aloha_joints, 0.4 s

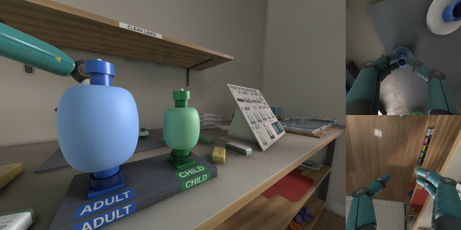R joints 113 101 -79 121 104 -85 -11, 431 -336 127, 0 0 -100, 55 84 0, 56, tips 0 -37 146, 12 36 147, -12 36 147. L joints 111 97 -93 110 -82 72 64, 467 384 41, 0 0 -100, 88 48 0, 15, tips 0 16 144, 12 -17 146, -12 -16 146. Torso joints 359. Base. Camera 181 24 183, 96 26 -11, 26 -97 0
[1.934, 1.702, -1.627, 1.923, -1.431, 1.257, 1.118, 0.12, 0.000, 0.016, 0.144, 0.012, -0.017, 0.146, -0.012, -0.016, 0.146, 1.974, 1.761, -1.371, 2.107, 1.810, -1.487, -0.199, 0.45, 0.000, -0.037, 0.146, 0.012, 0.036, 0.147, -0.012, 0.036, 0.147, 0.359, 0.000, 0.000, 0.000]

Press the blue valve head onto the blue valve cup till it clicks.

[1.940, 1.707, -1.621, 1.927, -1.426, 1.268, 1.118, 0.00, 0.000, 0.006, 0.141, 0.012, -0.008, 0.143, -0.012, -0.007, 0.143, 1.974, 1.761, -1.371, 2.107, 1.810, -1.487, -0.199, 0.45, 0.000, -0.037, 0.146, 0.012, 0.036, 0.147, -0.012, 0.036, 0.147, 0.359, 0.000, 0.000, 0.000]
